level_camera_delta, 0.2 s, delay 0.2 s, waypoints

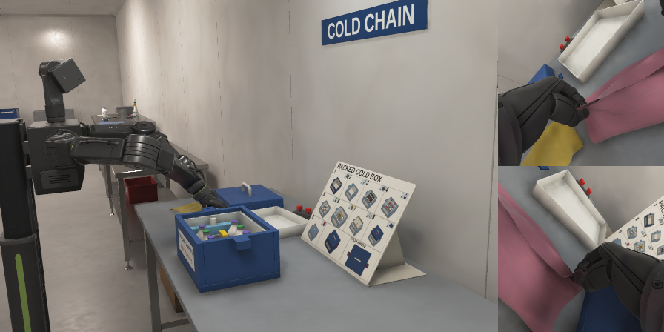R -130 506 1589, 0 98 -18, 97 4 26, 0, tips 13 37 102, 17 47 105, 3 47 105, -10 43 102, -23 45 92. L -179 506 1779, -4 100 -1, -96 -4 -26, 1, tips 14 -35 102, 17 -48 105, 3 -49 104, -11 -44 102, -23 -46 92. Base. Camera 563, -1 18 98, 100 4 0

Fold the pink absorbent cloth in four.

R509495501500500501501t500504498i500497499m500500499r500500500l500500500 L509495502499500501499t500494498i500505498m500501499r500499500l500500500 B500500500
